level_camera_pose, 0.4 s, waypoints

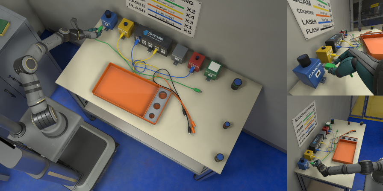R -311 1533 963, 42 56 72, 86 0 -51, 3, tips 14 28 105, 13 50 105, 5 38 53. Base. Camera 1619, -3 94 34, 100 3 0
R422883491542556572586500449003t500500500i500500500m500500500 B500500500

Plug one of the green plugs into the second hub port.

R422883491541556572587500450000t503528487i505474486m500499501 B500456500
